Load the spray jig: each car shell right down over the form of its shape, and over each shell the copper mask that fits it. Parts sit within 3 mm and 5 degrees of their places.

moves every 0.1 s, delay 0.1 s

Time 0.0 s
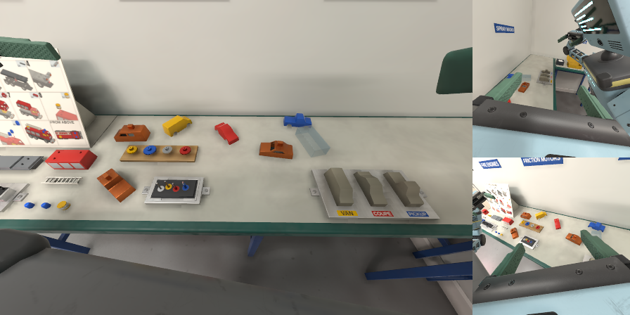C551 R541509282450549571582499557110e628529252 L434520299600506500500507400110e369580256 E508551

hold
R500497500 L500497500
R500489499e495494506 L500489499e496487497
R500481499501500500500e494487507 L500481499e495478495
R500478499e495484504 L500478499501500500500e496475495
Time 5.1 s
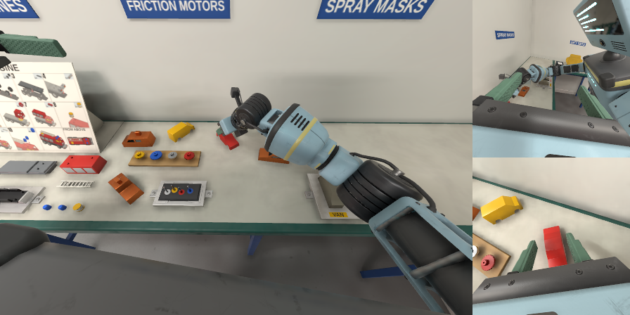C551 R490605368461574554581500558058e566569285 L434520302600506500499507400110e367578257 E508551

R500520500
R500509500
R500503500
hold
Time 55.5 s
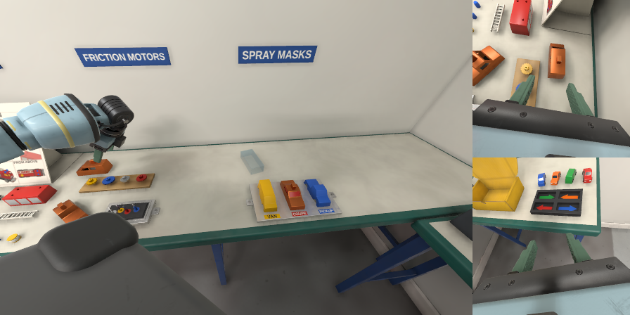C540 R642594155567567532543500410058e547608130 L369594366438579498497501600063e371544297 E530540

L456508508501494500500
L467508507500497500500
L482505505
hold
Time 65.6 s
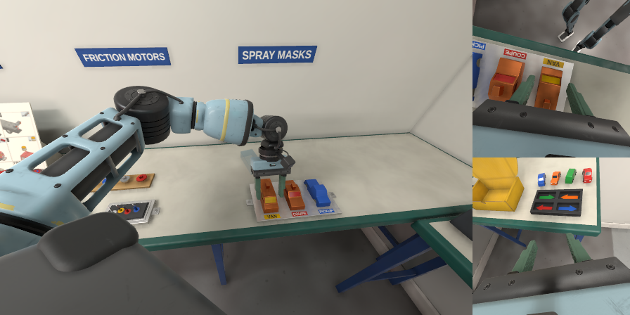C540 R642594155567567532543500410058e547608130 L525602327504593463401500489063e449536328 E530540

L460477498498492500500e452484500
L449490498498491500500e443491498
L446497498498491500500
L446499497498490500500
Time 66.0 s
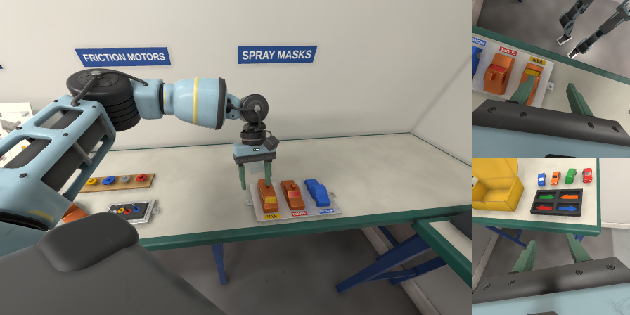C540 R642594155567567532543500410058e547608130 L510591326509592462402500479063e431529328 E530540

L445500497498490500500
L445500498498491500500
L445500498498491500500
L446500498498491500500e447508473
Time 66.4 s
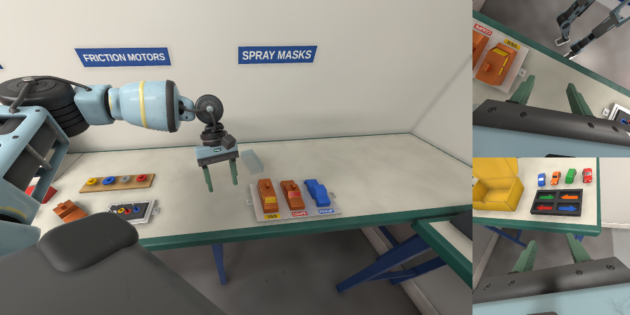C540 R642594155567567532543500410058e547608130 L486591325515591461406501465063e405532322 E530540

L446500498498491500500
L447500498499491500500
L445500498499491500500
L446499498498491499500
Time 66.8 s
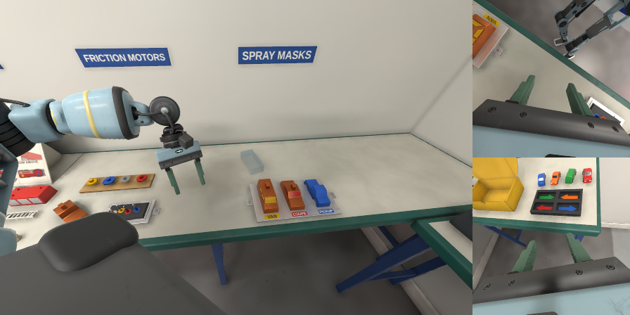C540 R642594155567567532543500410058e547608130 L462591324522590462412500452063e382537309 E530540

L446500498498491499500
L446500499499490500500
L446500499499490500500e476523458
L446500499499491500500
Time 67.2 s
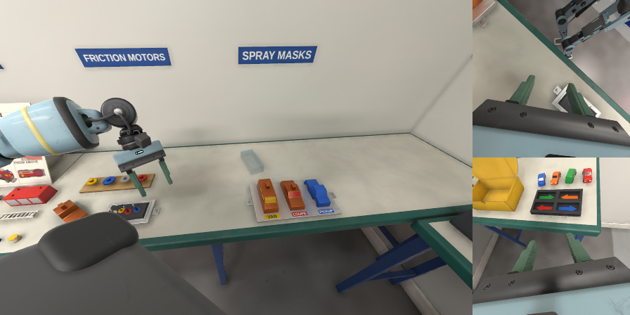C540 R642594155567567532543500410058e547608130 L439591323529588463420501439063e366546290 E530540

L445500499498491500500
L445500499498491500500
L445501499499491500500e489502467
L445502499499491499500e490492469
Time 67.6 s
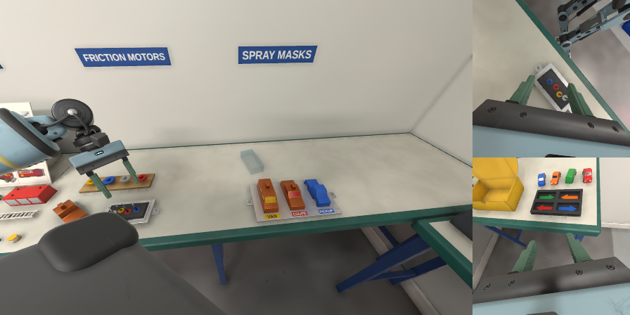C540 R642594155567567532543500410058e547608130 L415591322535587466430500429063e359554273 E530540

L445502499499490499500e492486474
Re499500500 L445503500499490500500e494482478
L446505500499491500500e496477483
L446507500499492499500e498481490
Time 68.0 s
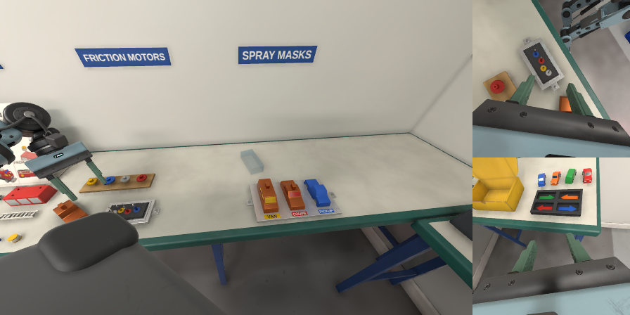C540 R642594155567567532543500410058e547608130 L391592321542586470441500419063e355549261 E530540

L448508500499492499500e499487495
L455511499500494500500e500490499
L464511499
L480508499
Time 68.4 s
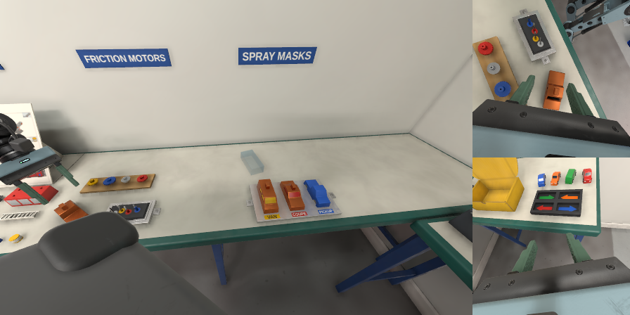C540 R642595155567567532543500410058e547608130 L369596320547584474451500413063e355543258 E530540

hold
hold
hold
L507511494
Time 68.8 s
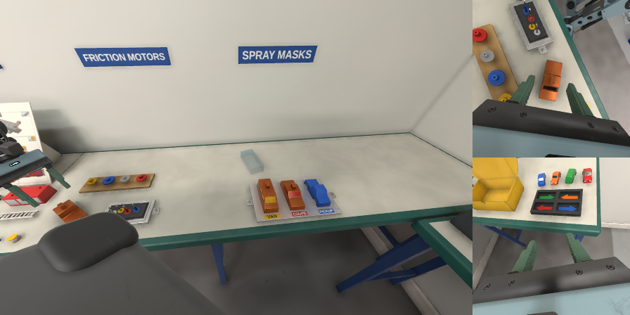C540 R642594155567567532543500410058e547608130 L364598320546585474451500413063e355542258 E530540

L513522488
L512530489
L506533494
L502529498
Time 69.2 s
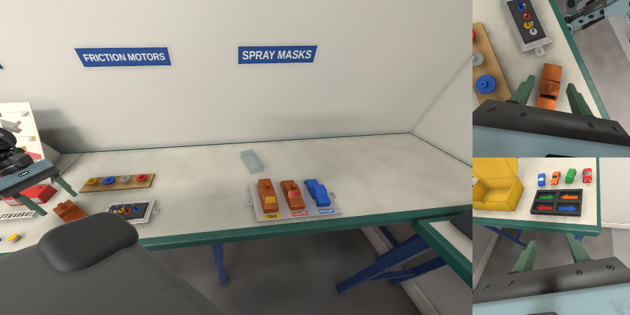C540 R642594155567567532543500410058e547608130 L367606316546585474451500413063e354542255 E530540

L500520500
L500510500500500500500
hold
hold
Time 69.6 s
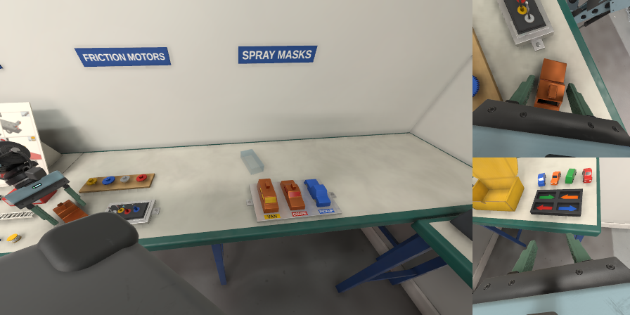C540 R642594155567567532543500410058e547608130 L368615316546585474451500413063e355543257 E530540

L500500500500500500480
L500500500
hold
hold
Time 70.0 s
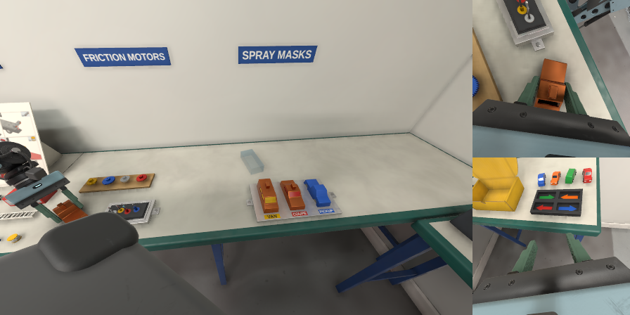C540 R642594155567567532543500410058e547608130 L368615316546585474451500413047e354543257 E530540

hold
L500500500500500500495
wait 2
L500488500e499503497
L500474500
L500461500500499500500
L503452500500496500500
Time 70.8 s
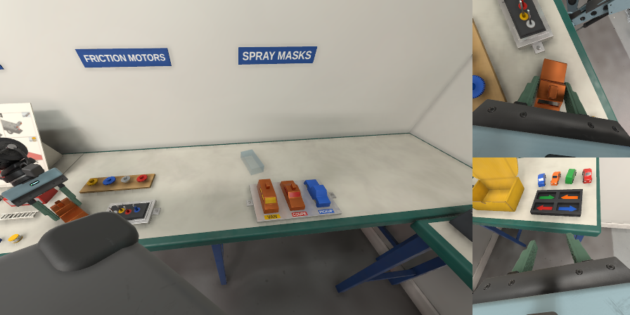C540 R642595155567567532543500410058e547608130 L368611316546585474451500413047e354544256 E530540

L515453502500492500500e499495490
L529461504499488500500
L543476505499485499500
L552492505500483499500
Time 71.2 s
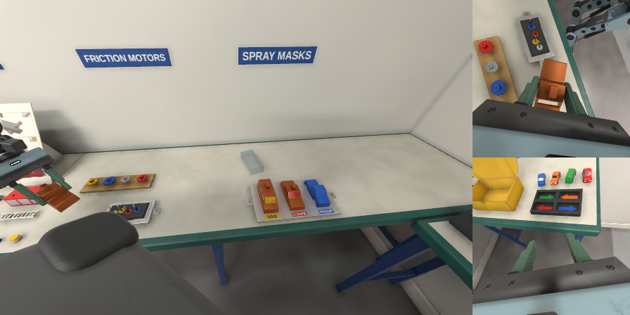C540 R642595155567567532543500410058e547608130 L375591317548585479461500408047e354541251 E530540

L557499506500483499500
L557500506500483499500e500501496
L557501506500482499500e500502499
L557501506500482499500e500499504
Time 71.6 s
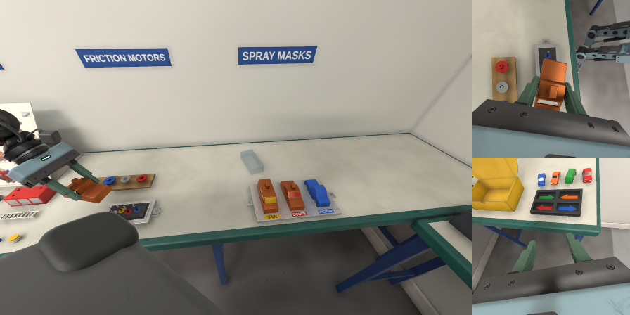C540 R642594155567567532543500410058e547608130 L398589319552585492485499401047e354540248 E530540

L556500506500483499500e500497509
L556501507501483500500e501496516
L556501507501482500500e503496524
L556500508500482499500e505497533
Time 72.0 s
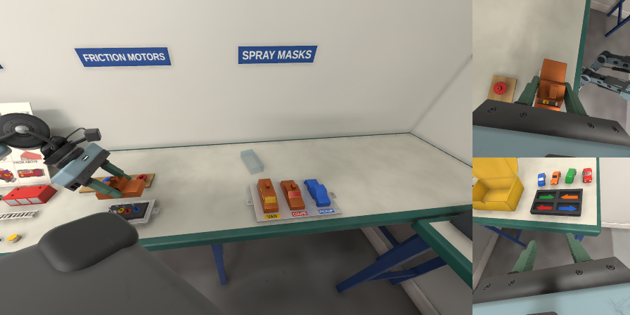C540 R642594155567567532543500410058e547608130 L422589322552585506512500401047e354539252 E530540

L553500516500483499500e508500544
L550501524500484499500e513506554
L551501524500484499500e518510558
L552500521500484499500
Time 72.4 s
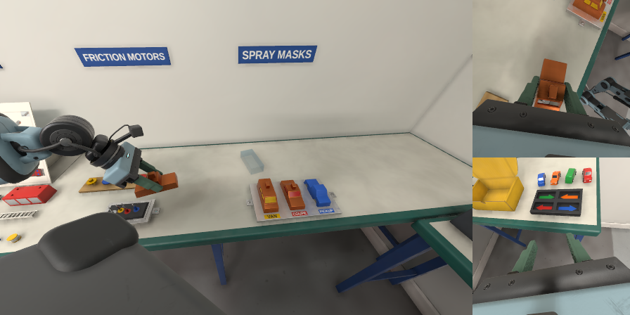C540 R642594155567567532543500410058e547608130 L445589329549585519537499407047e357539270 E530540

L553501515500484500500
L554501510500485500500
L555501505500485500500
L554500501500484499500e551514553
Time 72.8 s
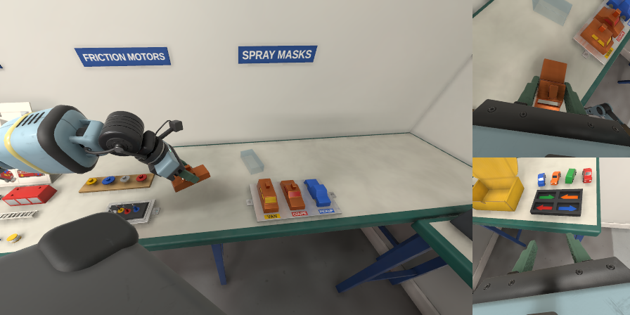C540 R642594155567567532543500410058e547608129 L468589336543585530557500418047e370545296 E530540

L553500495500483499500e559511549
L551501490500483500500e565512544
L551501488500482500500e572511539
L550500490499481500500
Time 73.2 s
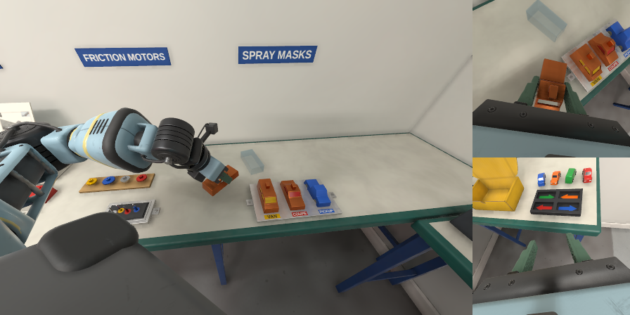C540 R642594155567567532543500410058e547608130 L492590335535585540576500435047e396552318 E530540

L551501496499482500500
L553500502500483500500
L554501504500483500500
L554501504500483500500
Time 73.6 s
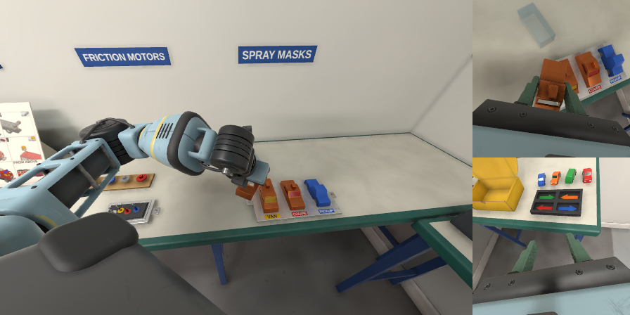C540 R642594155567567532543500410058e547608129 L514590333522585548591500458047e428555329 E530540

L554502505500483500500e567498494
L554502505500483499500e566497488
L554503505500483499500e563496483
L554504504499483500500
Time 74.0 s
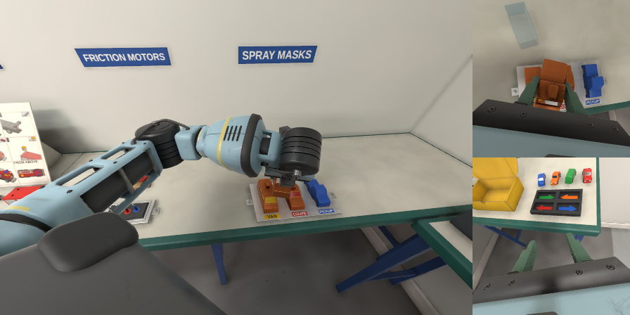C540 R642594155567567532543500410058e547608130 L537591335509585552599500483047e458555327 E530540

L551504504500486500500
L549506504500488499500
L544507504500492499500
L539508504500496500500
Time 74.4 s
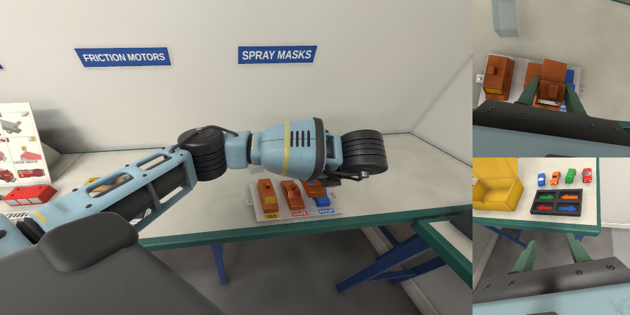C540 R642594155567567532543500410058e547608130 L560593337496585553600500506047e484553315 E530540

L525506503
L510503501500500499500
L501500502
hold
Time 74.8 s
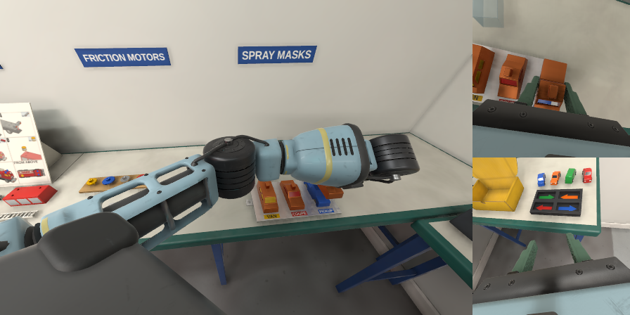C540 R642594155567567532543500410058e547608130 L571595337494585553599500510047e496552305 E530540

L500500501
L499508503501500500500
L496518506502500501500
L496524506
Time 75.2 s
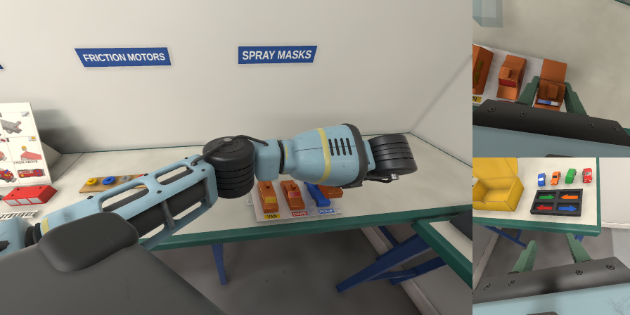C540 R642594155567567532543500410058e547608130 L570596338495585553599500510047e496553306 E530540

L498524504501499500500
L499520501
L500514499
L500511499
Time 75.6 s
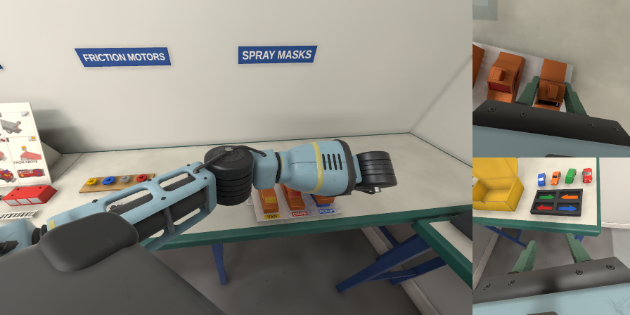C540 R642594155567567532543500410058e547608130 L569606340494584554599500511047e495558305 E530540

L500510500
L500506500
hold
hold
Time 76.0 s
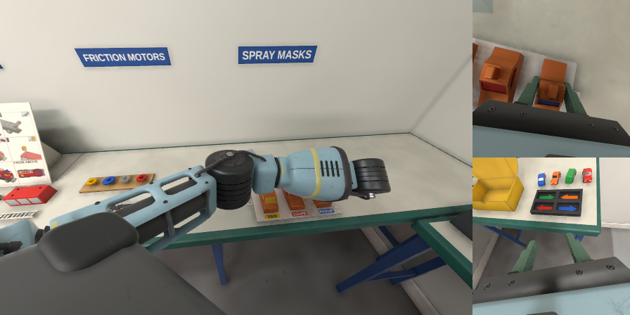C540 R642594155567567532543500410058e547608130 L569610340494584554599500511047e495560304 E530540

L500500500500500501516
hold
hold
hold
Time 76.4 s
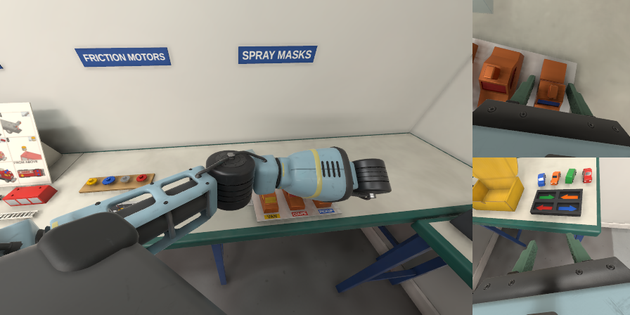C540 R642594155567567532543500410058e547608130 L569610340493584554599501511063e496560304 E530540

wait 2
L500490500
L501479500
L500468500
L500462497
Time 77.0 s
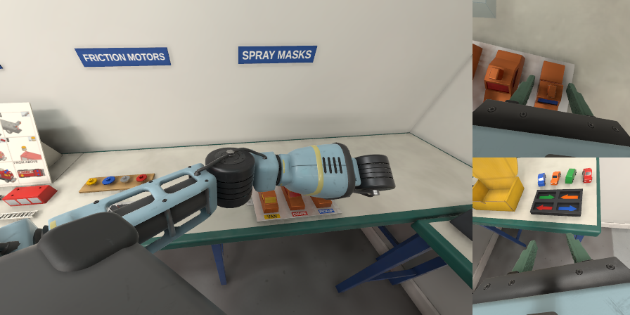C540 R642594155567567532543500410058e547608130 L569606340493584555599501511063e496558304 E530540

L501458493
L501459489
L502465486
L501473487
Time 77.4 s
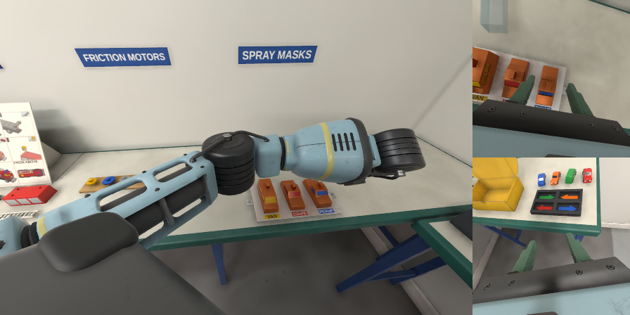C540 R642594155567567532543500410058e547608130 L570589337493584554599501511063e496549306 E530540

L501486492
hold
hold
hold
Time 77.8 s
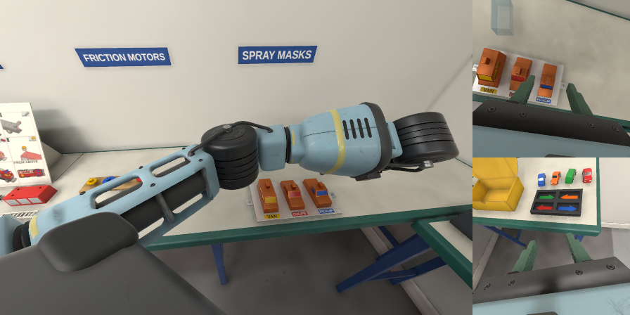C540 R642594155567567532543500410058e547608130 L570582333493584554599501511063e497545305 E530540

hold
hold
hold
hold
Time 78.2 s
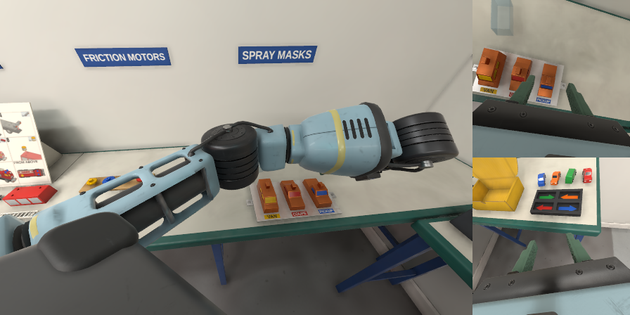C540 R642594155567567532543500410058e547608130 L570582333493584554599501511063e497545305 E530540

hold
hold
hold
hold
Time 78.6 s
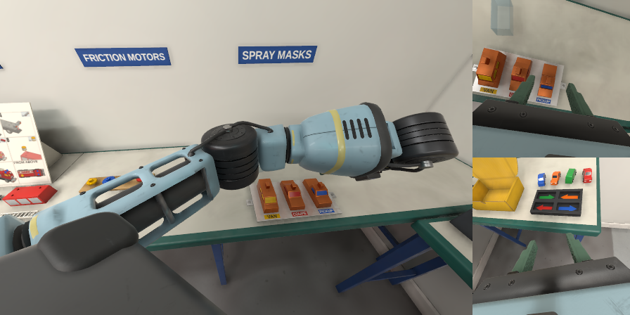C540 R642594155567567532543500410058e547608130 L570582333493584554599501511063e497545305 E530540

done
